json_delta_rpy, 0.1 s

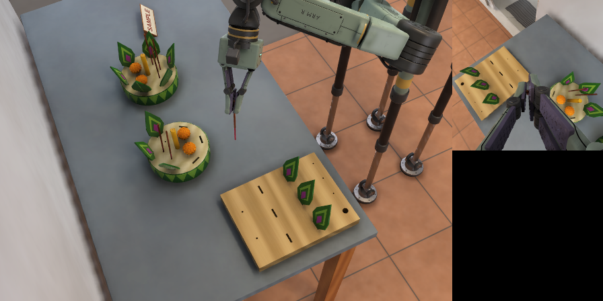R 688 217 1044, 37 41 -83, 76 -65 2, 3. Base. Camera 933 843 1913, -17 -51 -84, -90 42 -7

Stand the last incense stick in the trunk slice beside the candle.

{"arm": {"position": {"x": 16.8, "y": -17.4, "z": 1.4}, "rotation": {"roll": -0.3, "pitch": -0.3, "yaw": -0.4}, "grip": 0.00}}
